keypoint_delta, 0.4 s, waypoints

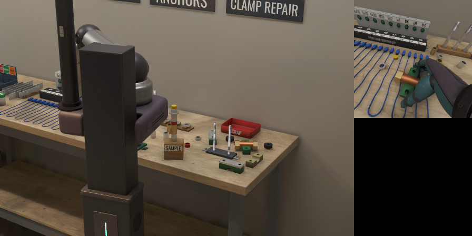R -443 945 2341, -36 89 30, 64 0 77, 96, tips 15 -12 123, 21 105 124, 4 106 125, -13 107 122, -28 105 102. Base. Camera 969, 0 37 93, 100 0 0

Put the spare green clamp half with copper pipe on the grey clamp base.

R500501500514500517487500484t500511502i500490502m500488500r500488500l500491505 B500500500
